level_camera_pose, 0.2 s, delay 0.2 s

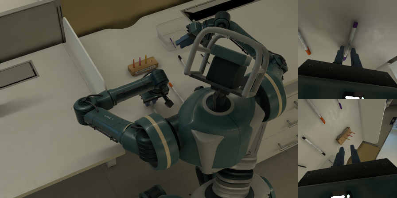R 138 1278 1414, -74 67 9, -67 -71 -21, 20. L 12 1449 1240, -15 95 27, -89 -1 -46, 22. Base. Camera 1466, 0 76 66, 100 0 0
R534820603426567509433429479020 L503862560485595527411499454022 B500500500

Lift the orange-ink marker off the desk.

L508855562485595527411499454025
